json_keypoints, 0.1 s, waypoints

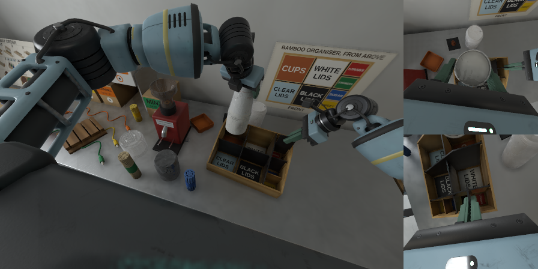R 567 -185 150, 6 48 -87, 99 -13 0, 3. L 593 14 310, 53 -22 -82, -38 -92 0, 68. Base. Head 17 49. Camera 123 23 593, 63 19 -75, 29 -96 0
{"right": {"points": [559.8, -243.3, 255.0, 555.3, -183.7, 150.3, 578.3, -186.7, 150.2]}, "left": {"points": [529.3, 40.2, 408.4, 576.4, -26.6, 310.1, 610.1, 55.0, 310.4]}, "base": [0.0, 0.0, 0.000], "head": [0.299, 0.850]}

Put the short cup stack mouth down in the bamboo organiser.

{"right": {"points": [558.4, -241.2, 221.0, 555.0, -182.4, 115.8, 578.3, -185.8, 115.8]}, "left": {"points": [528.1, 40.3, 408.9, 576.0, -24.8, 310.6, 608.2, 53.3, 311.0]}, "base": [-0.1, 0.3, 0.000], "head": [0.297, 0.849]}
